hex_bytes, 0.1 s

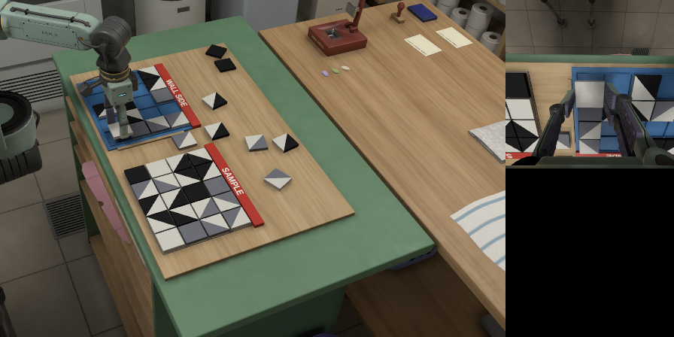R -243 1023 1155, 0 100 0, -45 0 89, 47. Base. Camera 1081, 5 70 71, 100 -8 0

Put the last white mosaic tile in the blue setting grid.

8197FC80D800800800A6D800800800
